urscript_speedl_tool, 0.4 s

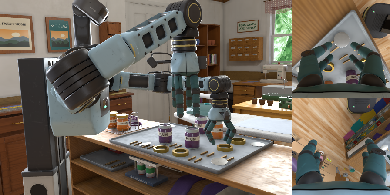R 92 130 730, 0 100 0, 1 0 100, 112, tips 19 -66 131, 19 66 131, -19 66 131, -19 -66 131. L 276 343 1141, 0 100 0, -100 0 -7, 43, tips 19 30 131, 19 -29 131, -19 -29 131, -19 29 131. Base. Camera 445, -1 14 99, 100 4 0

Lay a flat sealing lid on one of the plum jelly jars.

speedl(in_tool([0.000, 0.000, 0.000, 0.00, 0.00, 0.00]), a=5) # right
rq_move(0) # right
set_thumb([0.000, 0.000, 0.000]) # right
set_index([0.000, 0.000, 0.000]) # right
set_middle([0.000, 0.000, 0.000]) # right
set_ring([0.000, 0.000, 0.000]) # right
speedl(in_tool([0.000, -0.001, 0.074, 0.00, 0.00, 1.52]), a=5) # left
rq_move(153) # left
set_thumb([0.000, 0.021, 0.004]) # left
set_index([0.000, -0.030, 0.007]) # left
set_middle([0.000, -0.030, 0.007]) # left
set_ring([0.000, 0.033, 0.007]) # left
set_base([0.000, 0.000, 0.000])
